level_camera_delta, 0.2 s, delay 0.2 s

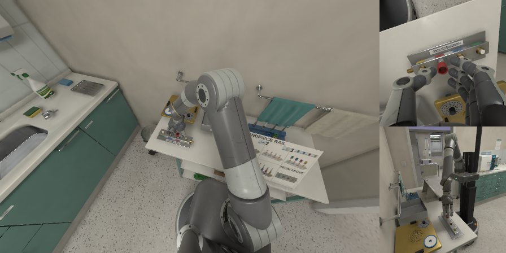R -89 798 498, -8 100 7, -79 -10 60, 28, tips 0 -27 176, 30 24 178, 0 24 178, -30 24 178. Base. Camera 904, 0 82 57, 100 0 0

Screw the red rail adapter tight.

R501500501499401499501t500501500i500500500m500500500r500500500 B500500500
